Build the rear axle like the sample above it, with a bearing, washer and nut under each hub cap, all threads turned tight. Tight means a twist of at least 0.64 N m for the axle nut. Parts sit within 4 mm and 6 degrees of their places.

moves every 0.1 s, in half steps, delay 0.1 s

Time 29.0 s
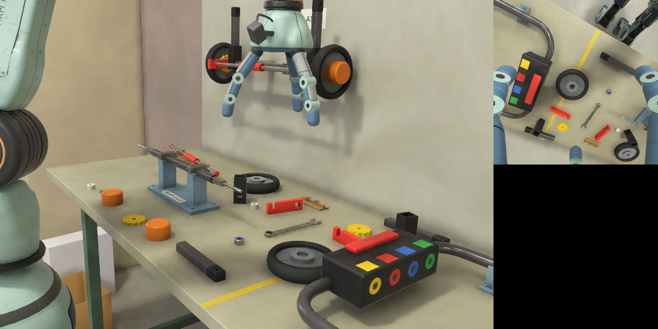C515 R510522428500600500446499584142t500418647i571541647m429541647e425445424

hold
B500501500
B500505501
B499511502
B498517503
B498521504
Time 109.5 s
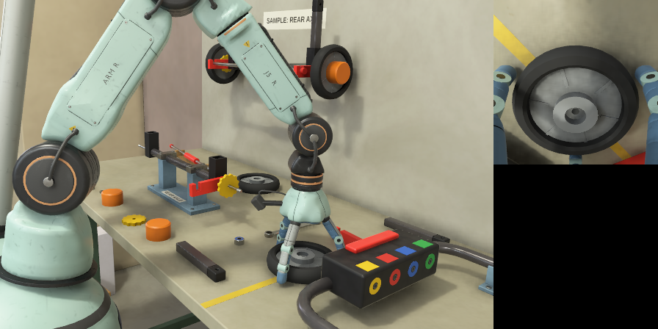C515 R526599452500600500555500583142t500420647i569539647m431539647e467473448

Ri496498500
Rt500499500i496498500m503498500
Ri496498500m504498500
Ri500501500m502499500
Rt500512503i487492504m514492504
Rt500525504i471483504m529484504
Rt500534504i458475501m541476501
Ri458476500m541476500
Rt500530503i458475500m541475500
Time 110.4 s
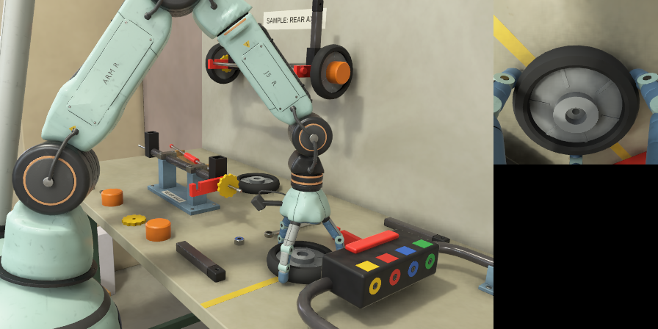C515 R526599452500600500555500583132t500425648i564538647m437537647e467473448

hold
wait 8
R500480500
R499462501
R496456504503502500500
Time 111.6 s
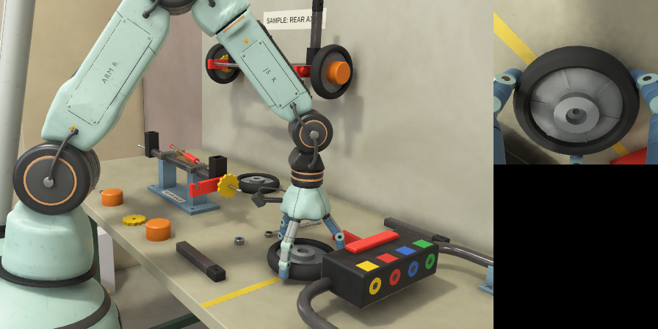C515 R526596452500600500555500583132t500425648i564538647m437538647e466472448

R493458507506504503500
R489466515513512512500
R484476523523520522500
R480484530529524527500
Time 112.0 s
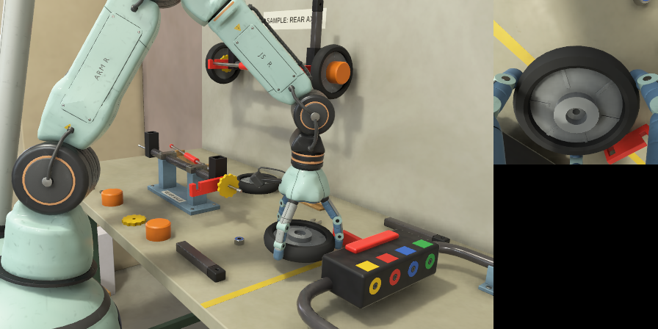C515 R524588454494600508561498579132t500425648i564538647m437538647e461469447

R477486533532526530500
R476488535532526533500
R473488538531526537500
R474486536528526537500
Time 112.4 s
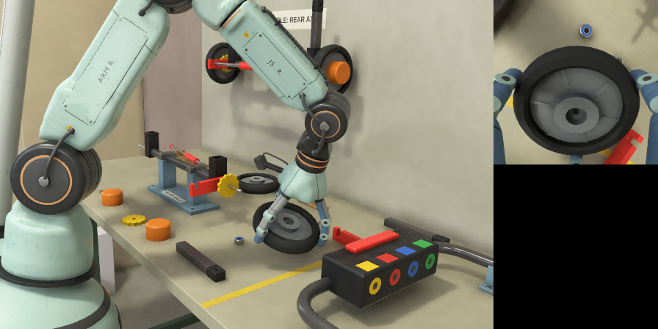C515 R518584463475591533576497565132t500425648i564538647m437538647e466472445

R474486536528524537500
R474488536527522539500
R474490536525520543500
R473490538524520544500
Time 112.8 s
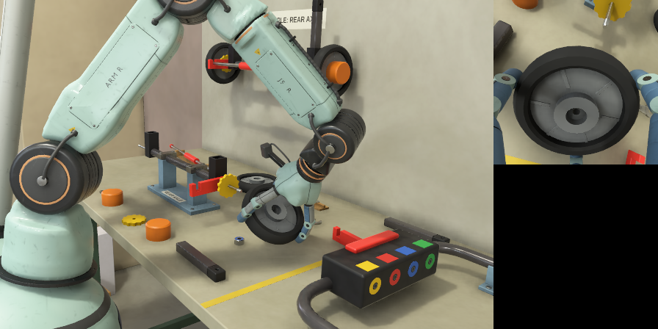C515 R511581473457569558586512550132t500425648i564538647m437538647e475478443

R473490538523518543500
R473488538524514544500
R473488538523512546500
R473490538520512546500
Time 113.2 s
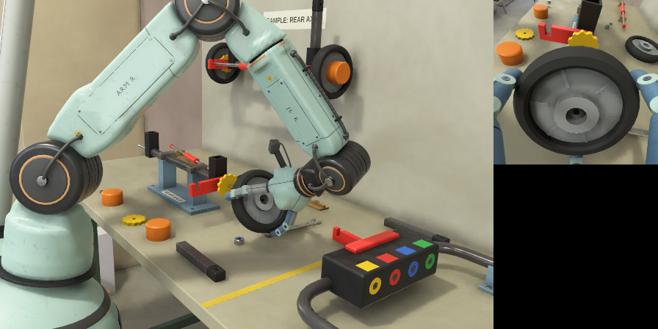C515 R505577482445541573584534543132t500425648i564538647m437538647e484485442

R473494535518510542500
R478504529512506531500i458475500m541476500
R487512520508502518500
R490510510
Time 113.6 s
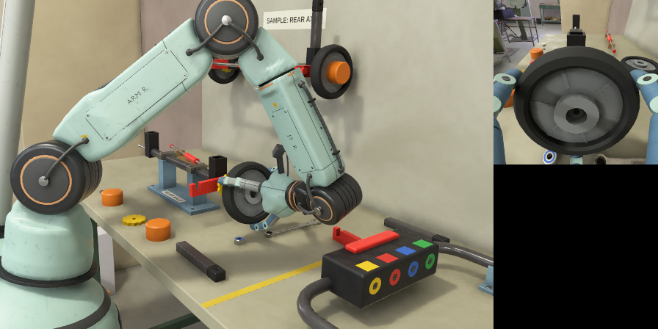C515 R501577488442521579576548543132t500426648i563538647m437538647e489490444

R497504503501500501500
hold
hold
R497500503506500505500
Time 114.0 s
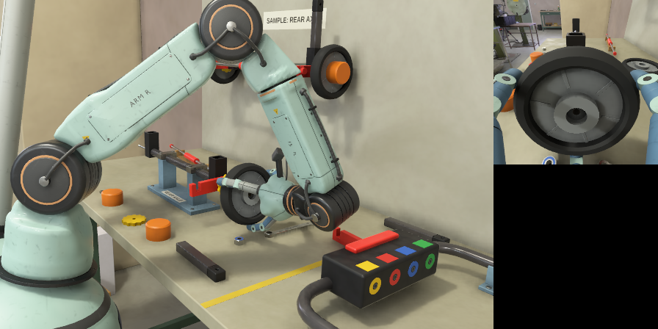C515 R500577489442519579575549544132t500426648i563538647m437538647e490492444

R493502507513498509500
R492504509515498511500
R493502510515500511500
R493502510513500509500
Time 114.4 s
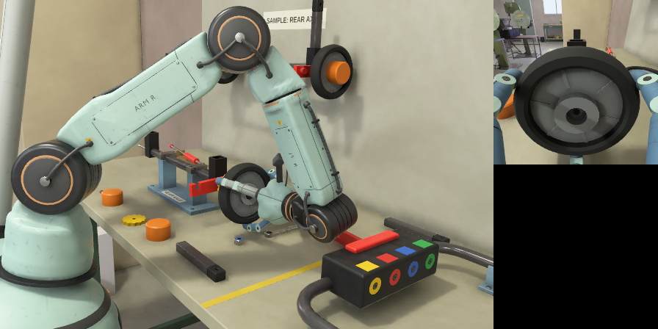C515 R499578490440508580571550549132t500426648i563538647m437538647e494496445

R493502507512500508500
R495502506
R499500501503500503500
hold
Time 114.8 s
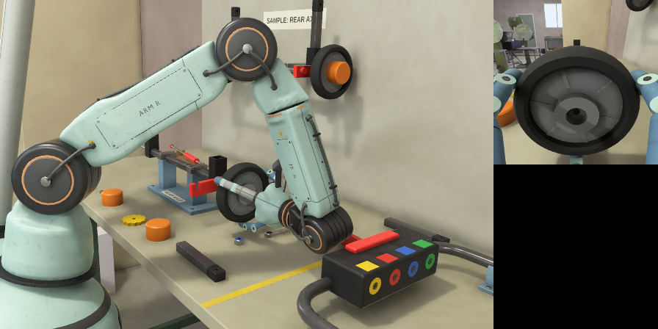C515 R498578492440500580569550552132t500426648i563538647m437538647e496500446

hold
R491500513
R481500526
R477500530
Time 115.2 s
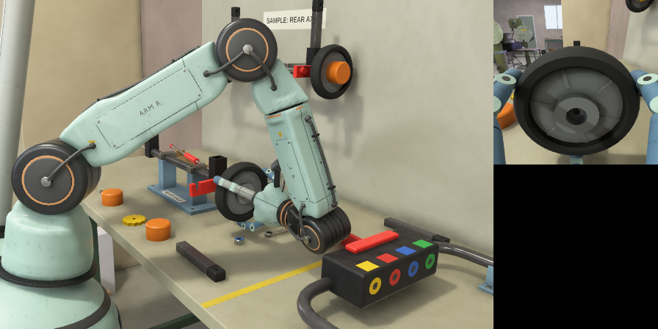C515 R496578495440499580569550552132t500426648i563538647m437538647e496500448

R478500529t500529503m542476500
R484498523
R488500516
R492500512
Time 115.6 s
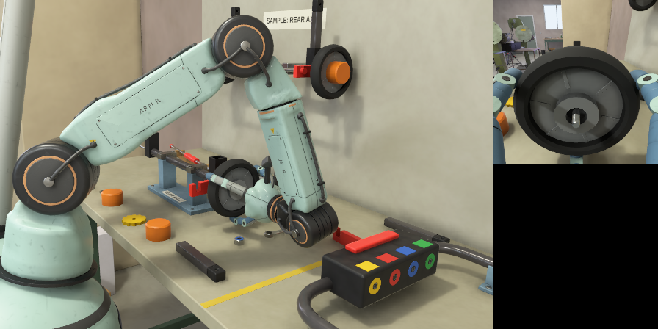C515 R492578499440499580569550552132t500426648i564538647m437538647e495499450

R493498510
R495500509
hold
hold
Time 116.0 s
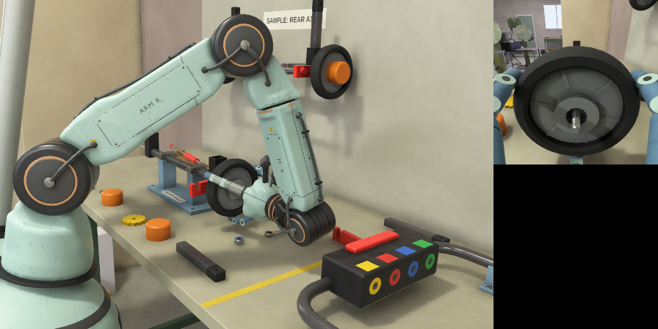C515 R491578500440499580569550552132t500425648i564538647m437538647e494499451

R499500501
R501500499
R503500497
R504500496i457476500m543476500
R501500499
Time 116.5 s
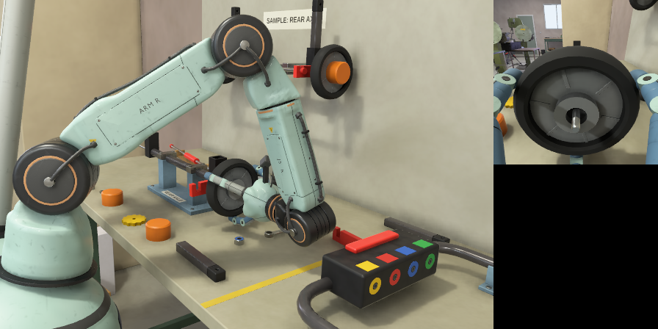C515 R492578500440499580569550552132t500425648i564538647m437538647e494499451

R497500506499500499500
R495500509
R495500509
R495500509
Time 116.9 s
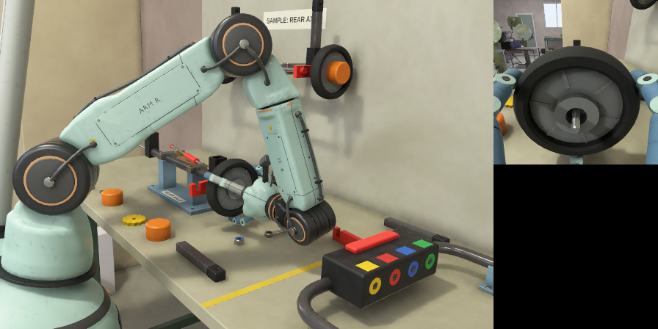C515 R491578500440500580569550552132t500426648i564538647m437538647e494498451

hold
hold
R497500503
R501500499
R504500496
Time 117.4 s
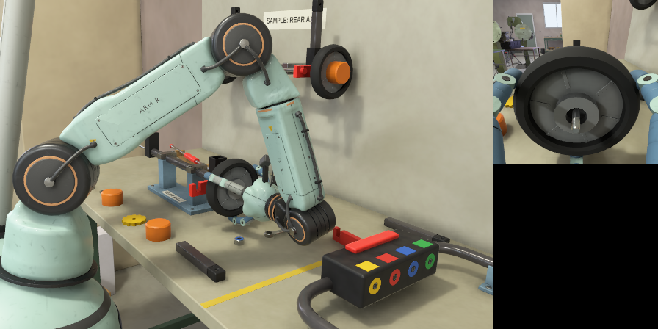C515 R491578500440500580569550552132t500426648i564538647m437538647e494498451

R504500496
R501500499
R496500504
R493500510
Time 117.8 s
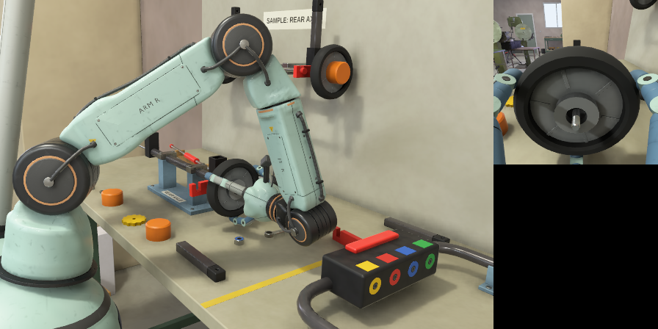C515 R492578500440500580569550552132t500426648i564538647m437538647e494499451

R493500510
hold
hold
hold
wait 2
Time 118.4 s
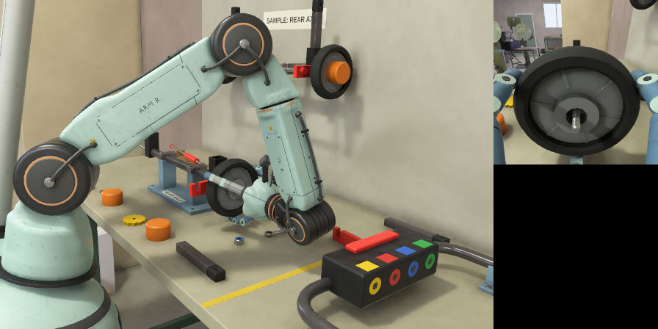C515 R491578500440500580569550552132t500426648i564538647m437538647e494498451

R499500504t500514502i478488503m522488503
R500500500t500499500i500500501m500500501
R500500500t500498500i502501500m498501500
R500500500t500496500i503502500m497502500
Rt500496500i504502500m496502500
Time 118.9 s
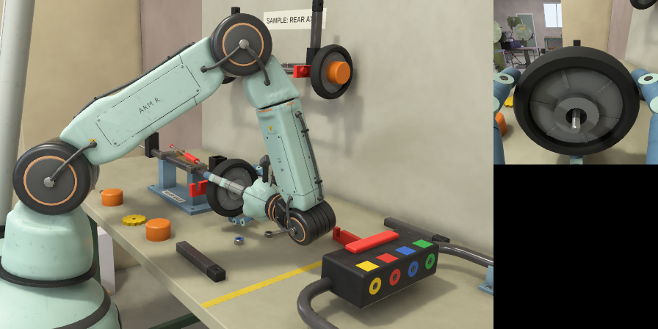C515 R491578500440500580569550552138t500422647i566539647m434539647e494498451

Rt500496500i505502500m495502500
Rt500497500i503501500m497501500
R503500497t500499500
R514500483i500499500
R523500467
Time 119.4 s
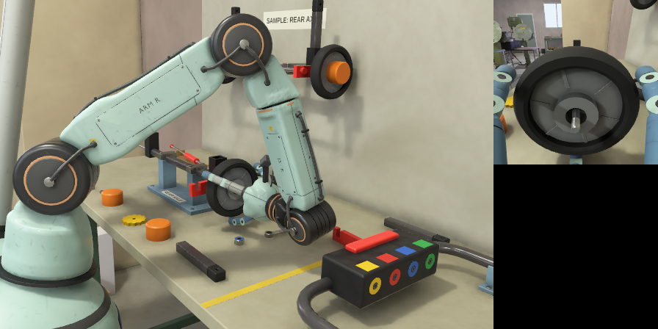C515 R492578500440500580569550552142t500417647i571542647m429541647e494498451

R527498462496500496500
R523498470488500492500
R515498478485500489500
R508496488485500489500
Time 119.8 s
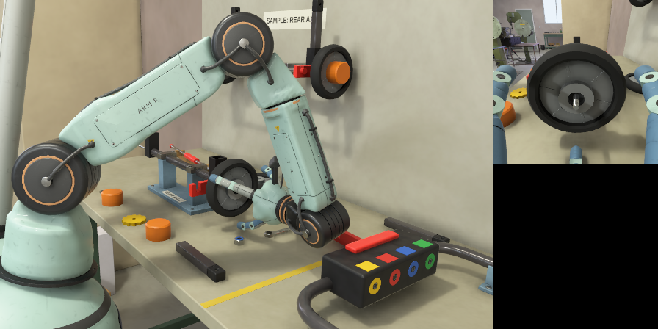C515 R497578493440505580571550550142t500418647i571541647m429541647e494498447

R504498496
R501500499497500497500
hold
hold
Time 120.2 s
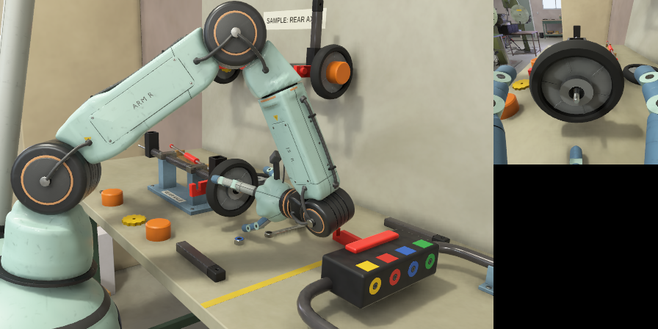C515 R498578491441513579573550547142t500418647i571541647m429541647e492494446

R514492494493498490500t500506500i495497500m505497500
R531486485485498481500t500512500i490494500m510494500
R546478477478498471500t500511500
R557476474472496463500t500509499i492495499m508495499
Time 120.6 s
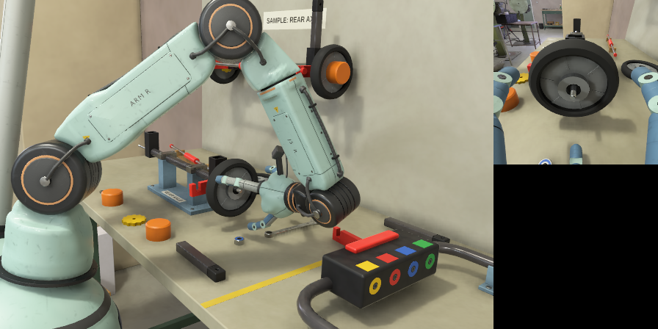C515 R501576490441522578576547545136t500424647i566538647m434538647e489491445

R561482475470494461500t500506499i491495499m509494499
R563490480469494463500t500506500i491495500m509494500
R565498484468492461500t500506500i490494500m510494500
R568506489466490460500t500507500i490494500m511494500
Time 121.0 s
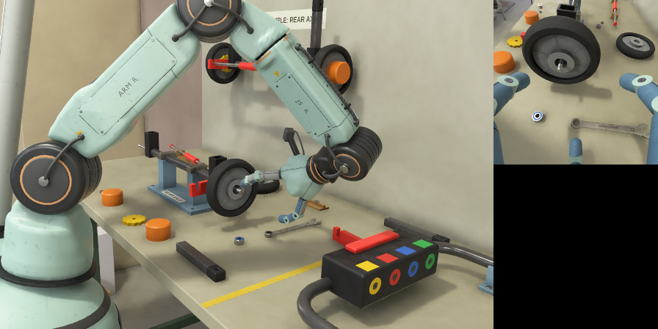C515 R515574484449554567586533539112t500434646i554531647m446531646e481483445

R569514493468490461500t500507500i490494500m510494500
R571518495468490461500t500508500i490494500m510494500
R569518493466490463500t500508500i490494500m510494500
R568518495463488463500t500508500i490494500m510494500
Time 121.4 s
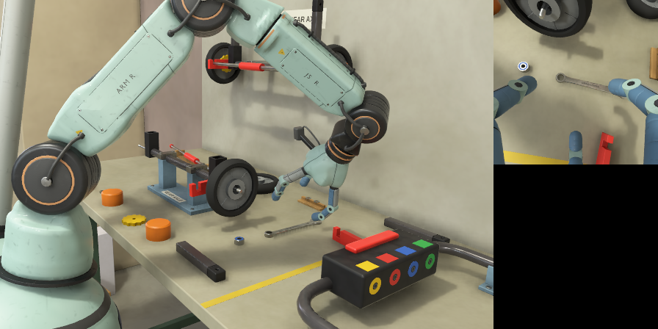C515 R530577481464581547590517540088t500443647i543525647m457525647e479481448

R569518496462486464500t500508500i489494500m510494500
R569520496464486466500t500511500i490495500m509495500
R566520496465486467500t500512500i495497500m505498500
R558520497467488471500t500512500i497498500m504498500
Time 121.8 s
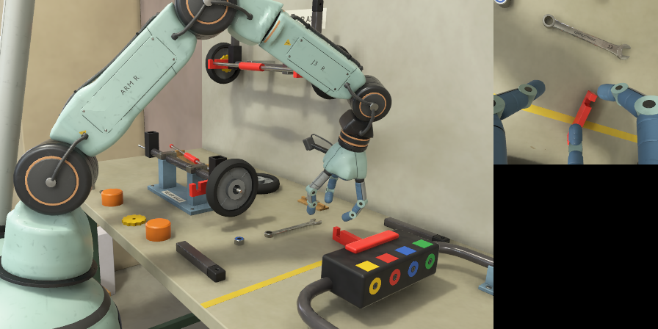C515 R546581479485597520589505546063t500453647i531518647m469518647e479483453

R542526499474492478500t500505500m501499500
R523530499485496489500t500506499i489494497m511494497
R507520498493498496500t500505500i499500500m501499500
Rt500510498i489494496m511494496
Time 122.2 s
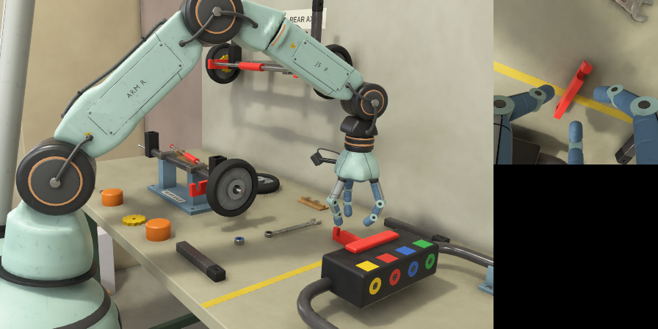C515 R556587478499600501586500552050t500464646i527515646m473516646e481486457

Rt500502500i504502501m496502501
Ri504502501
R500502500t500497501
hold
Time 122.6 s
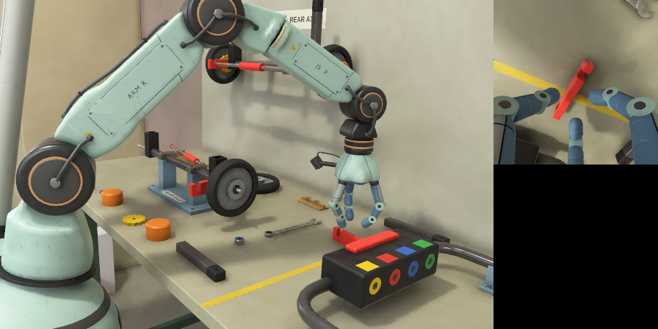C515 R556587478500600500585500552042t500469646i524514646m476514646e481486458

R499508501
R496522502
R497534500500502500500
R500538500
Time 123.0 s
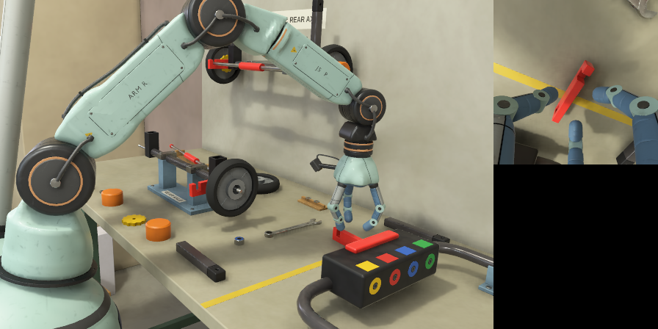C515 R556590478500600500585500552047t500468646i527516647m473516646e482487458

R500534500
R500526500
R500514500
R500506500
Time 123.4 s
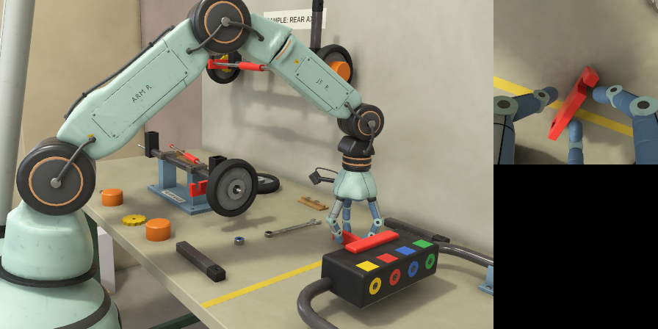C515 R556597478500600500586500551047t500468646i527516647m473516646e484489459

hold
Rt500504500i496498500m504498500
hold
Rt500504500i496498500
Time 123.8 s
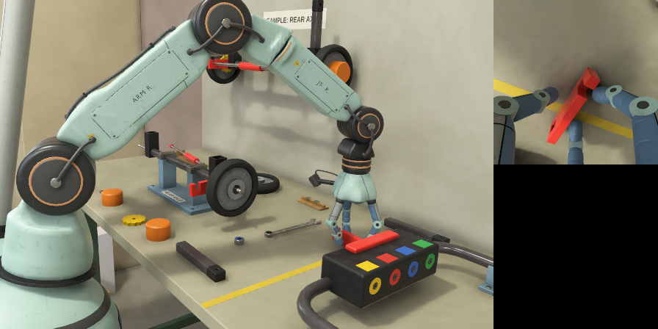C515 R556598478500600500586500551044t500470646i526515647m474515646e484490459

Rt500504500i496497500m504498500
Rt500504500i496497500m504498500
Rt500504500i496497500m504498500
Rt500504500i496498500m504498500
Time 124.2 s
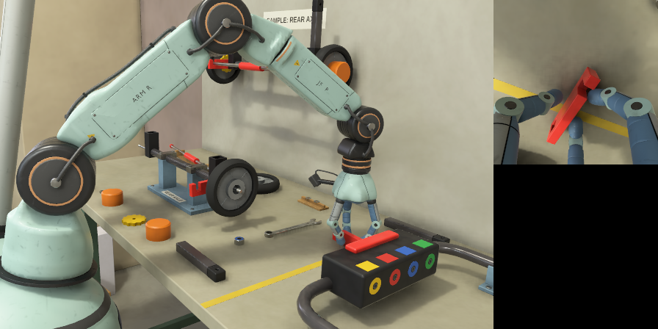C515 R556598478500600500586500551033t500475646i521512647m479512646e484490459

Rt500504500i496498500m504498500
Rt500504500i496498500m504498500
Rt500504500i496498500m504497500
Rt500504500i496498500m504497500
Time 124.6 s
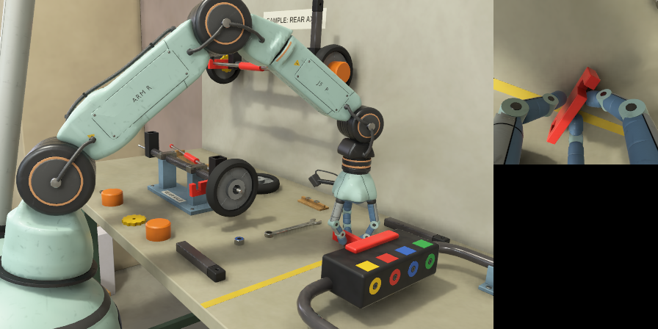C515 R556598478500600500586500551024t500480646i517510647m483510646e484490459

Rt500504500i495497500m504497500
Rt500504500i495497500m504498500
Rt500499500i498498500m504497500
Rt500499500i500500499m505497500
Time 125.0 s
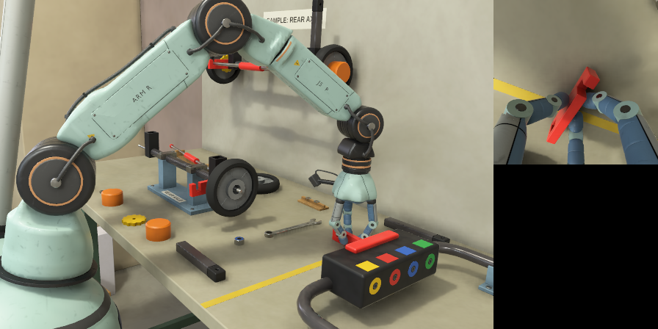C515 R556598478500600500586500551016t500483647i513508647m487508647e484490459

Rm505496499
Rm505496499
Rt500506497i494496497m506496496
Rt500516492i482489489m517490488
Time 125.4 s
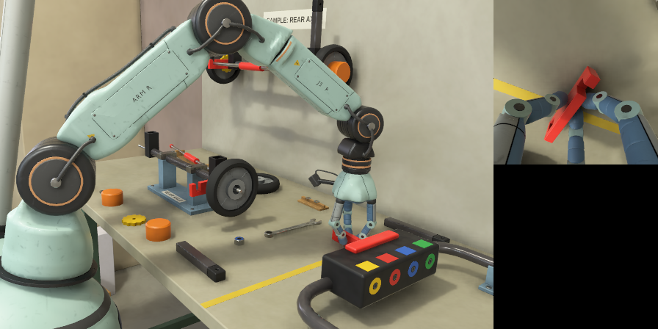C515 R556598478500600500586500551014t500481647i513508646m491506647e484490459

Rt500525486i472484479m526484478
Rt500527484i475484479m525482477
Ri475484479m523482479
Rt500525485i476484479m525482477
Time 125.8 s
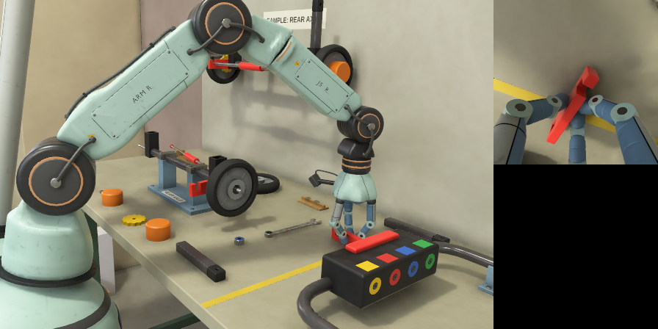C515 R556598478500600500586500551006t500484646i506506643m495506644e484490459

hold
Rt500524486
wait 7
R500478500
R499454501500498500500
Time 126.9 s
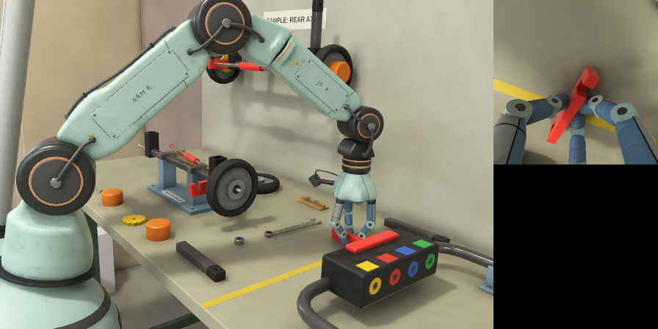C515 R556597478500600500586500551005t500484646i506506643m495506644e484489459

R497442500500492500500
R494438500500484500500
R490434499500470500500
R486430500500458500500
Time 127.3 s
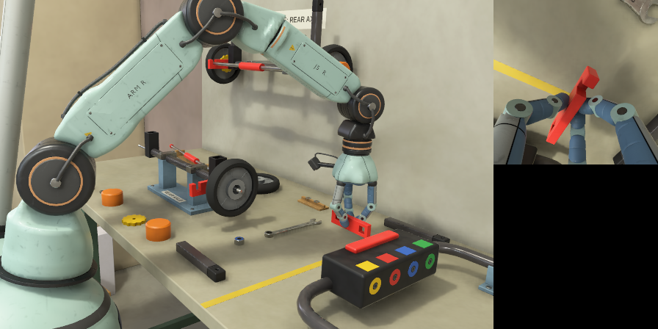C515 R555586479500600500582500557005t500484646i506506643m495506644e480485457

R483426501500452500500
R483426501499450501500
R486426500499450501500
R484428502500450500500
